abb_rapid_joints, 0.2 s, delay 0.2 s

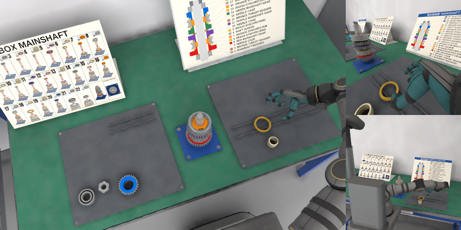R joints 69 76 46 51 7 82 -53, 465 -248 66, -24 64 -73, 94 34 0, 38, tips 13 5 97, 13 74 98, 5 37 61. Torso joints 508. Base. Camera 151 165 983, 41 -9 -91, -31 -95 -5
MoveAbsJ [69.0,75.6,45.9,50.6,6.7,81.5,-52.7], vmax, fine, tool0;
g_MoveTo 38.2;
Set_thumb [12.6,4.7,97.1];
Set_index [12.6,74.4,97.9];
Set_middle [5.1,36.6,61.3];
Set_torso [508.0];
Set_base [0.0,0.0,0.0];

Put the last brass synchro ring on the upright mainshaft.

MoveAbsJ [70.0,75.3,45.8,54.1,6.7,79.1,-53.5], vmax, fine, tool0;
g_MoveTo 39.7;
Set_thumb [12.7,3.8,97.2];
Set_index [12.5,74.8,97.9];
Set_middle [5.1,36.6,61.8];
